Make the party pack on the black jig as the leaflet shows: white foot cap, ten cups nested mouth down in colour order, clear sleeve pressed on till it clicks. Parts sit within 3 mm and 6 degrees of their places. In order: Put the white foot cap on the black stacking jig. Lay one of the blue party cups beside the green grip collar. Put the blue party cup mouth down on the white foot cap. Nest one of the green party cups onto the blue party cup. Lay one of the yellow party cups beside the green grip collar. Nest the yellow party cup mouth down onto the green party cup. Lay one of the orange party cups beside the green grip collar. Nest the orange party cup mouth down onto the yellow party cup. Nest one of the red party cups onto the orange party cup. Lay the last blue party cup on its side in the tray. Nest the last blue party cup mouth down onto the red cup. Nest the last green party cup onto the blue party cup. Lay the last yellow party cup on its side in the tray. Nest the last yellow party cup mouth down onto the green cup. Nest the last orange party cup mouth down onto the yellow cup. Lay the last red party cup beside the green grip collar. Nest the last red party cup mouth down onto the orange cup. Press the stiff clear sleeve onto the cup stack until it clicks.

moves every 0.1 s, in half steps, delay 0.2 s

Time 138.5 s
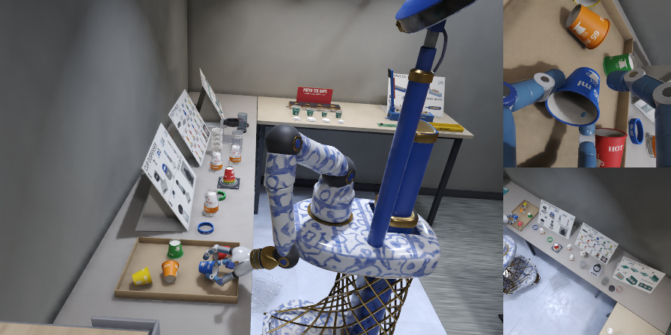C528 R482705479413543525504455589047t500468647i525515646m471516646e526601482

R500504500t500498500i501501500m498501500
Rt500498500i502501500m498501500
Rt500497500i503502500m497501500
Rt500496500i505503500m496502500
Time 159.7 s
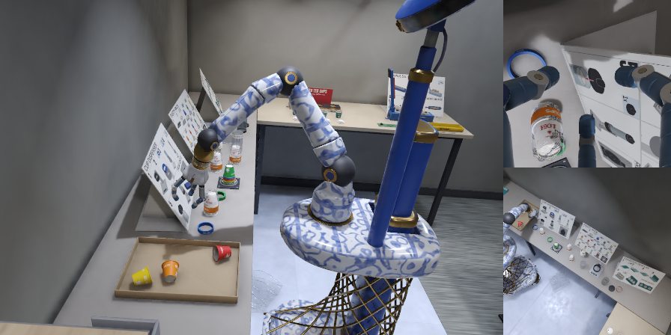C528 R453684532471596504427475564059t500462646i533519647m467519646e531579559

R466512381487492510500
R466512378486494511500
R469510381487494510500
R469510381487492510500e466526443
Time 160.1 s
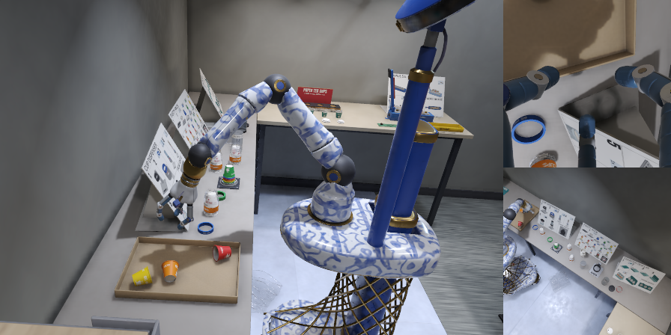C528 R445688502464593493425476562059t500462646i533519647m467519646e520585549

R472510393487494510500
R479508408489496508500
R486504438490496507500
R492502463
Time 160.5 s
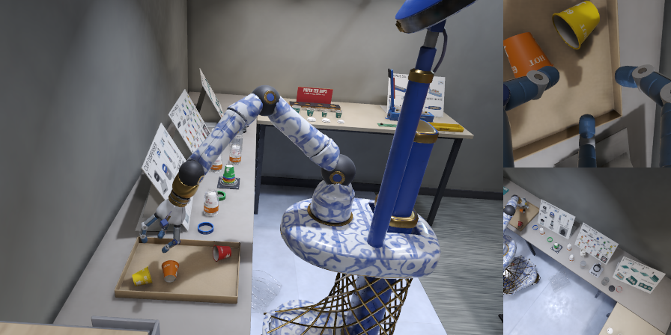C528 R439690480460590484424477561059t500462646i533519647m467519646e513591538

R496498484497498503500
R499500496
hold
hold
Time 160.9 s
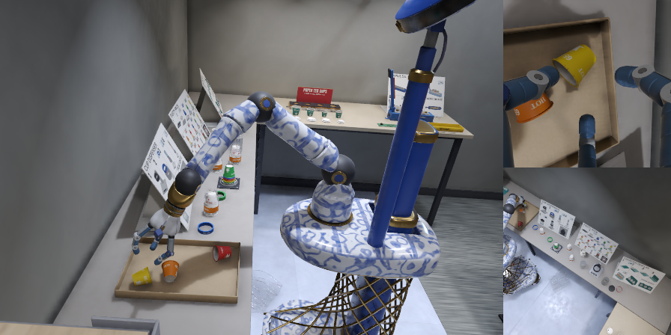C528 R438690472458588480424477560059t500462646i533519647m467519646e512592535

R496508499
R493518496500498500500
R486534492500496500500
R477548489500494500500
